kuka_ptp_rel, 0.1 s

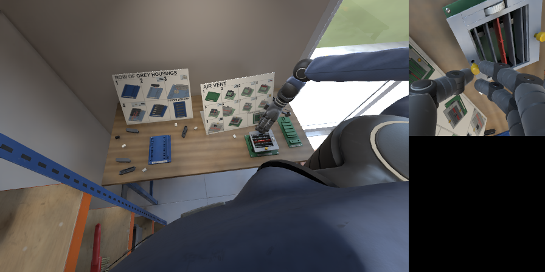R joints 83 90 -116 113 -53 5 -26, 454 -570 939, 2 31 -95, -71 68 21, 3, tips 0 -16 177, 15 12 178, -15 7 177. Torso joints 917. Camera 115 -43 1718, 47 -24 -85, -47 -88 0

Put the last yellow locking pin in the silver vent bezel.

PTP_REL {A1 -0.17, A2 -0.04, A3 -0.09, A4 -0.13, A5 0.24, A6 -0.03, A7 -0.13}
GRIP(0.0)
